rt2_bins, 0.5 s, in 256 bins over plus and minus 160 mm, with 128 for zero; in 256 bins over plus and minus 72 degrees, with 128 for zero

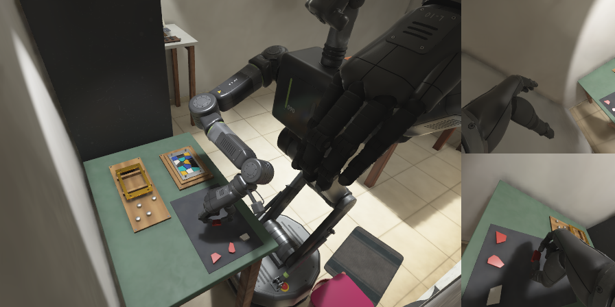R 428 95 43, 3 -1 -100, 92 -38 3, 11, tips 18 28 107, 17 65 108, 6 44 65, -10 41 58, -22 40 53. L 456 401 578, 0 0 -100, -100 0 0, 96, tips 15 12 123, 21 -106 124, 4 -106 125, -13 -107 122, -28 -104 102. Base. Camera 689 528 756, -43 -63 -65, -85 52 6

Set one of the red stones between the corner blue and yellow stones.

0 120 53 129 128 128 54 255 128 128 128 128 128 128 128 128 128 128 128 128 128 128 128 128 128 128 128 128 128 0 128 128 128 128 128 128 128 128 128 128 128 128 128 128 128 128 128 128
